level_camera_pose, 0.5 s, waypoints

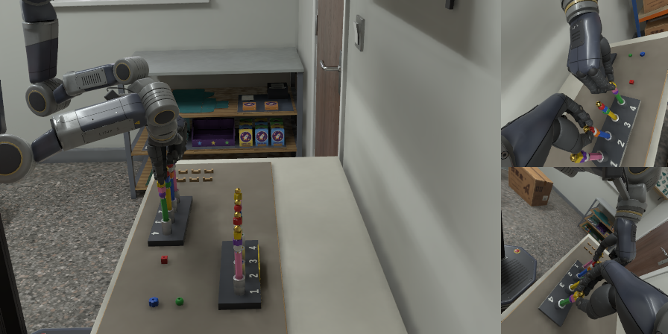R -223 525 1187, -1 100 0, -14 0 99, 8, tips 14 34 125, 24 57 125, 7 57 125, -10 41 66, -22 39 59. L -220 525 1299, 0 100 0, -83 0 55, 9, tips 15 -32 124, 24 -53 126, 6 -58 126, -10 -40 66, -22 -39 60. Base. Camera 1462, -1 39 92, 100 3 0
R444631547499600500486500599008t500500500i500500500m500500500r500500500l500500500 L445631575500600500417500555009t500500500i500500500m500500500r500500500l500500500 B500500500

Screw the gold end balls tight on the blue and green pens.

R444631547500600500559500581000t502516495i498493498m499494497r500500495l502501495 L445631575500600500480500598000t501484495i499506497m499509496r500500496l501499496
